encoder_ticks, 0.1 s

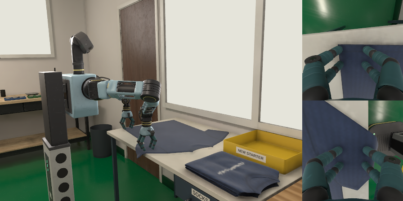R joints 93 53 -125 119 -105 60 76, 373 -205 18, 0 1 -100, -99 12 1, 40, tips 19 -28 131, 19 28 131, -19 28 131, -19 -28 131. L joints 94 47 -125 88 -86 58 32, 497 284 19, 0 1 -100, 99 -11 0, 40, tips 19 28 131, 19 -28 131, -19 -28 131, -19 28 131. Torso joints 713. Base. Camera -358 -1374 532, 54 82 -16, 83 -55 -3
3105,2652,624,3402,848,2735,2914,40,19,-28,131,19,28,131,-19,28,131,-19,-28,131,3118,2584,624,3045,1074,2710,2413,40,19,28,131,19,-28,131,-19,-28,131,-19,28,131,713,0,0,2048

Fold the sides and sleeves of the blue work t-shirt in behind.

3098,2648,622,3395,842,2729,2915,40,19,-28,131,19,28,131,-19,28,131,-19,-28,132,3110,2578,623,3038,1072,2704,2413,40,19,27,131,19,-28,131,-19,-28,131,-19,28,131,713,0,0,2048
